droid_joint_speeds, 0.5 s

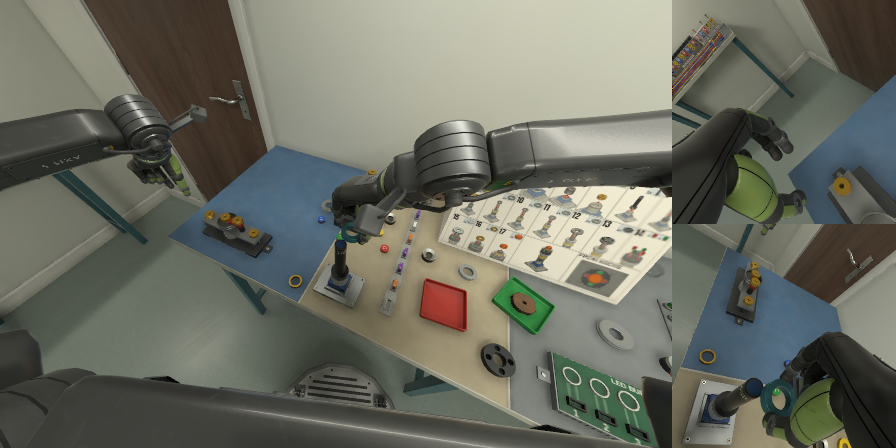R joints 111 34 -96 129 -102 57 -127, 358 7 213, -1 2 -100, 64 77 1, 22, tips 15 21 124, 15 71 125, 6 45 63, -10 42 56, -22 41 51. L joints 118 68 -119 106 -118 89 -83, 482 439 174, 0 0 -100, -51 -86 0, 41, tips 15 -19 124, 24 -74 125, 6 -75 125, -10 -40 66, -22 -39 60. Torso joints 430. Base. Head 6 50. Camera 99 10 544, 63 6 -77, 10 -99 0

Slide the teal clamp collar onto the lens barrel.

[-0.12, -0.01, 0.02, 0.00, 0.02, -0.12, 0.08, 0.93, 0.000, 0.000, 0.000, 0.000, 0.000, 0.000, 0.000, 0.000, 0.000, 0.000, 0.000, 0.000, 0.000, 0.000, 0.000, 0.00, 0.00, 0.00, 0.00, 0.00, 0.00, 0.00, 0.58, 0.000, 0.000, 0.000, 0.000, 0.000, 0.000, 0.000, 0.000, 0.000, 0.000, 0.000, 0.000, 0.000, 0.000, 0.000, 0.000, 0.000, 0.000, 0.000, 0.00, 0.00]
